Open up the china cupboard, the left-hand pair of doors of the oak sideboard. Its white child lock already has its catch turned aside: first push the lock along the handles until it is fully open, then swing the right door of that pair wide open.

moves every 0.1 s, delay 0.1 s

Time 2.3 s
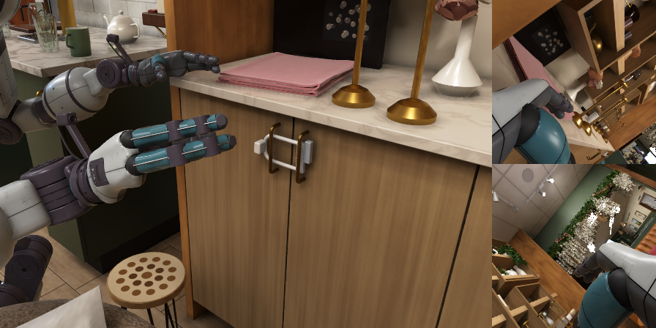C525 R487550378595482525517460410119t521486652i530630654m506630655e345587319 L464561510553498415416509447119t521513652i530370654m506370654e313614568

hold
R500501500 L500501500
Re499498501 Le498496501
R500501500e498495502 L500501500e497492501
R500501500e497493503 Le495488502
Re496491504 Le494484503
R500501500e496489504 L500501500e494481504
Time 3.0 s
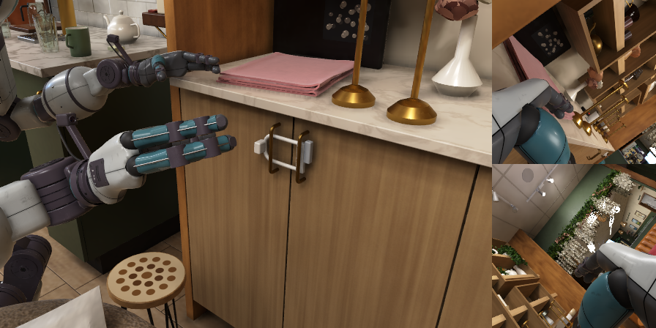C525 R487551378595482525517460410119t521486652i530630654m506630655e343584321 L464562510553498415416510447119t521513652i530370654m506370654e311609569

Re495488505 Le493479504
Re495487505 L500502500e493477505
Re495485505 Le494476506
Re495485505 Le495475506
Re495484505 Le495475505
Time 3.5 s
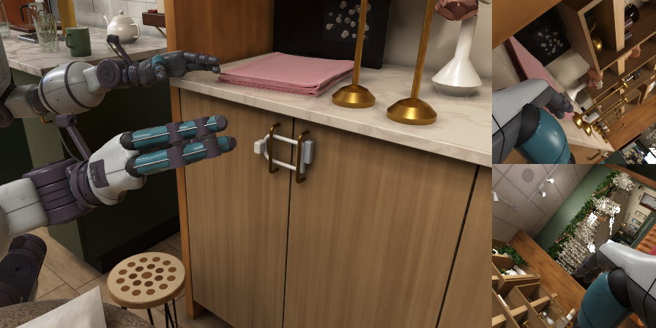C525 R487551378595482526517460410119t521486652i530630654m506630655e341577323 L464562510553497415416509447119t521513652i530370654m506370654e308597572

R499501500e496484505 Le496475506
Re496484505 L500500500e497476506
R500500500e497486505 Le498478505
Re498488504 Le499481505
R500500500e498490503 L500500500e500485504
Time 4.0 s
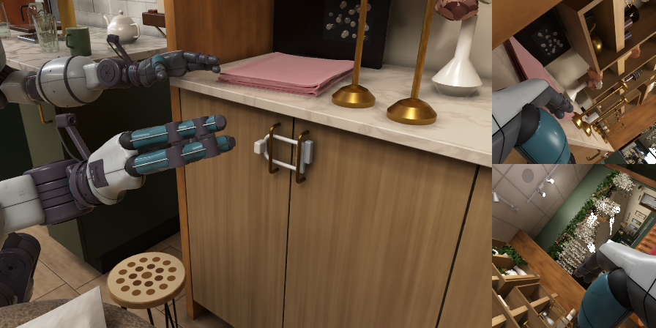C525 R487551378595482525517460410119t521486652i530630654m506630655e339569326 L464562510553498415415509447119t521513652i530370654m506370654e307584575

R500499500e499493502 L501499500e500489503
R500498500e499495501 L500498500e500493501
R500499500 L500499500e500498500
hold
hold
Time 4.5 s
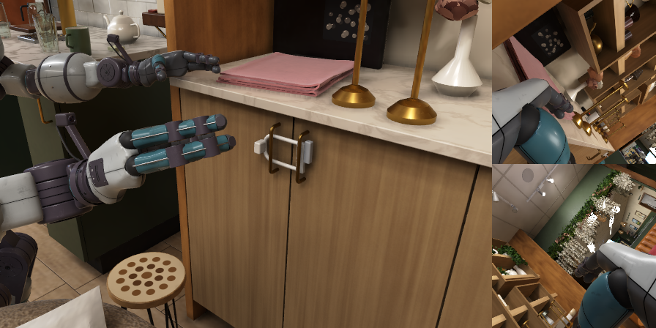C525 R487551378595482526517460410119t521486652i530630654m506630655e339567327 L464562510553498415415509447119t521513652i530370654m506370654e306581576

hold
hold
R501503512500500501500t500501501i500499501m500498500 L494493501
R501507525500500503500t500505501i500495501m500495500 L488485502
R500510536500500505500t500508501i500492501m500492500 L482478504
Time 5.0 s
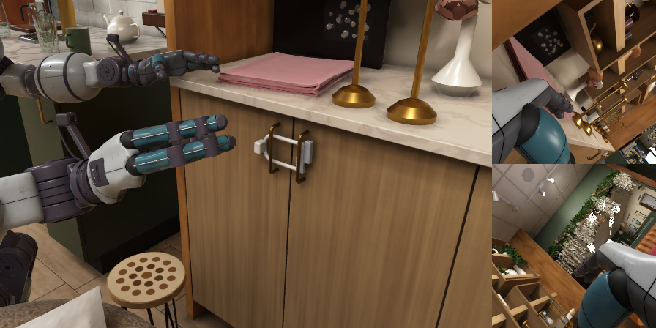C525 R488552381595483526517461410119t521487652i530629654m506629654e340570330 L463560510553498415415509447119t521513652i530370654m506370654e304581575

R500511542500499507500t500511501i500491500m500490500e507519523 L479474505
R500513545501498508500t500512501i500495499m500489500e507517522 L477473504
R500514545501497509500i500497498m500489500e507516522 L477474504
R499515544500496509500i500496499m500489500e506515521 L480476503
R499515543499496510500t500501498i500493499m500489500e506514520 L483479503
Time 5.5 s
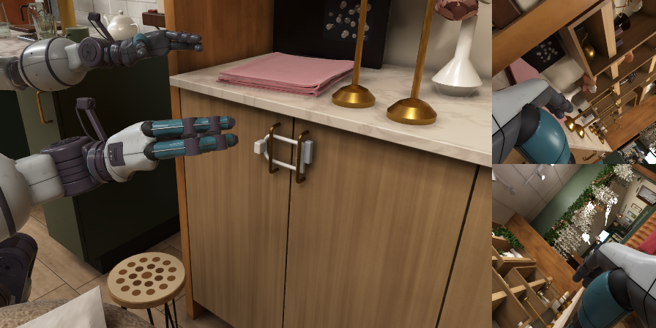C525 R488560404596496528525465410091t521503655i530616655m506613654e343580343 L451546513553498415416509447119t521513652i530370654m506370654e293577575

R500515542500496511500t500504499i500491500m500489500e507512519 L487483503
R500515542500495511500t500508500i500490500m500489500 L490488502
R500515542500494511500t500510500i500489500m500489500 L495494501
R500516541500494511500t500511500i500489500m500489500
R501516540499495511500t500510500i500489500m500489500
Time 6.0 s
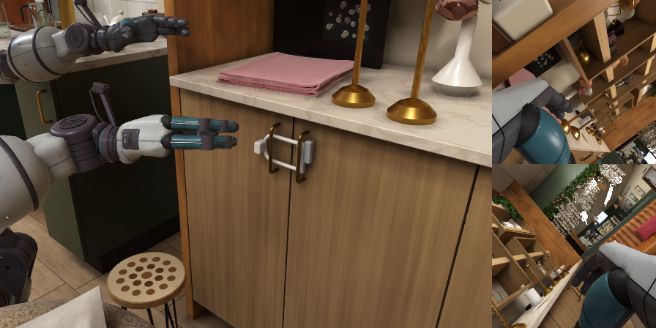C525 R487569428592515536539471413067t521511654i530601655m506596655e347587355 L446540514553498415416509447119t521513652i530370654m506370654e289575575

R502517540499495511500t500510500i500489500m500495500
R502517539500494511500t500510500i500495500m500496500
R503517539500494511500t500510500i500495500e517507518
R503518539499494512500t500504499i500495499m500497499e519506519
R505519539499495512500t500499500i500498500m500499500e519506522
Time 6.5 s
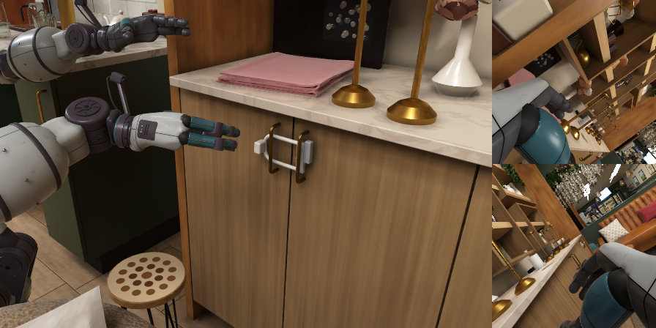C525 R488579450584533544552479417041t521526654i530589655m506587655e355592366 L446540514553498415416509447119t521513652i530370654m506370654e290575575

R506519540500495511500t500501500i500499500e519506524 L500499500
R507520539500495510500t501507499i500497500m500499500
R507518534499496509500t501516497i500491498m500496499
R506515530499496508500t500501500i500501500m500501500
R505512523500497507500
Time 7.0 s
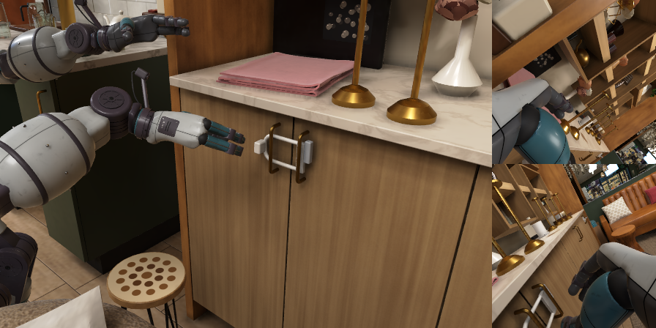C525 R492590470572548550561489422027t522536652i530581653m506584654e365595380 L446539514553498415416509447119t521513652i530370654m506370654e290575575

R504509516500498505500
R502505508
hold
hold
hold
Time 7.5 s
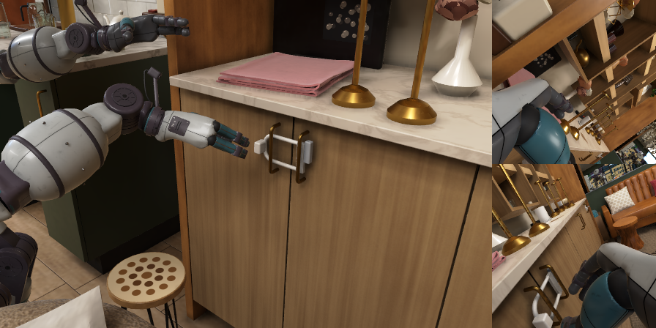C525 R493593476568552552564493423038t521529653i530587654m506587654e367595383 L446539514553498415416509447119t521514652i530370654m506370654e290575575

R500500500
R506504506
R518512515
R523516522
R520516524
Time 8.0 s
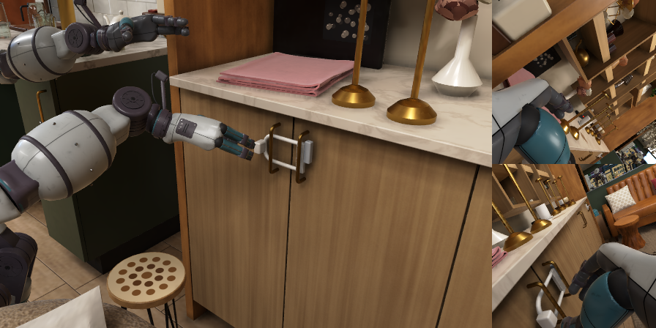C525 R499598482568552552564493423038t521529653i530587654m506587654e371595389 L446539514553498415416509447119t521514652i530370654m506370654e290575575

R513513521
R509509517
R505506514
R503503511
R499502511
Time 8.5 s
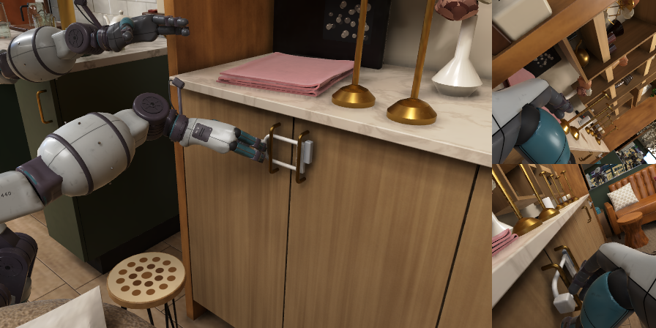C525 R504602491568552552564493423038t521529653i530587654m506587654e375596398 L446539514553498415416509447119t521513652i530370654m506370654e290575575

R496501512e502501508
R490501514e499501508 Le500498503
R485500517i500497500e494502510
R481499518i500497500e491503511
R480500519m500499500
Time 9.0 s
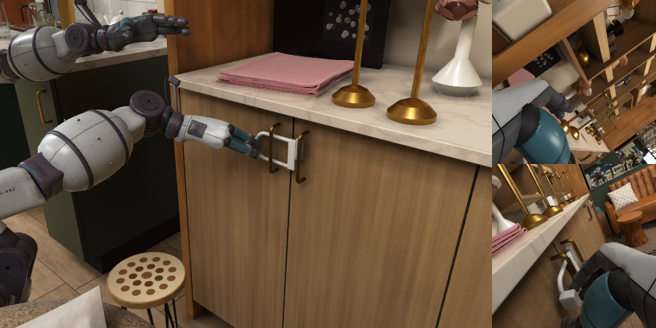C525 R498603498568552552564493423039t521529653i530588655m506588654e373597403 L446539514553498415416509447119t521514652i530370654m506370654e290575576

R481500517
R483500514i501498500
R487500511
R492500508m500499500
R495500505
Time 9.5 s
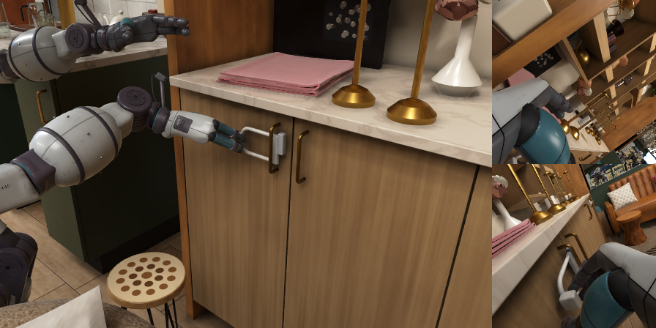C525 R490602505568552552564493423039t521529653i531588655m506589655e369598407 L446539514553498415416509447119t521513652i530370654m506370654e290575576

Ri500497499
Ri499496499m500497499
Ri499495498m500496499
Ri499494499m500495499
R500501499t500503500i500497499m500498499
R503501494t500504500i500499500
R500498486t500504500
